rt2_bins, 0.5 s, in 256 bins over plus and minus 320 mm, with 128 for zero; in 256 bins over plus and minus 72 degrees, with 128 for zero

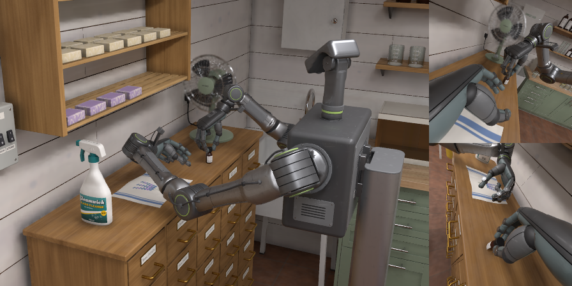R 604 -381 67, -1 0 -100, 67 74 -1, 17, tips 17 38 148, 28 71 149, 7 74 148, -12 51 67, -26 50 61. L 622 -198 78, -69 -45 -57, -49 87 -9, 50, tips 18 -22 148, 28 -89 149, 7 -90 149, -12 -48 79, -26 -47 71. Camera -200 1529 814, 36 -87 -33, -92 -39 2

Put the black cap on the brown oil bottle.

0 128 128 128 128 128 61 249 128 128 128 128 128 128 128 128 128 128 128 128 128 128 128 128 128 128 128 128 128 143 128 128 128 128 128 128 128 128 128 128 128 128 128 128 128
